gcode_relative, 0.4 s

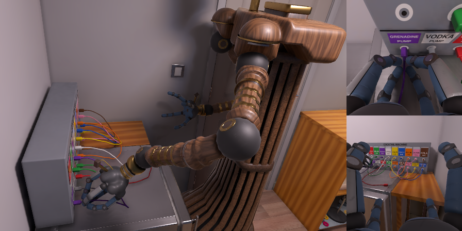R 319 -179 155, 88 45 17, 44 -59 -68, 195, tips 0 -110 179, 109 0 179, 0 109 179, -109 0 179. L 685 454 56, 75 15 -65, 59 -60 54, 18, tips 0 19 178, 18 -3 178, 0 -18 178, -18 0 178. Base. Camera 484 1171 810, -11 -88 -45, -99 7 10

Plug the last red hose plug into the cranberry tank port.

T1 G91 G1 X-0.6 Y-0.3 Z0.1
T2 G91 G1 X-30.8 Y-14.8 Z22.6 A-0.1 B0.1 C-5.2 S33.7
T2 M100 (thumb) 0.0 1.9 -0.5
T2 M100 (index) 2.0 0.6 0.1
T2 M100 (middle) 0.1 -1.8 0.0
T2 M100 (ring) -1.8 0.4 0.1
M100 (base) -0.2 -0.1 0.0
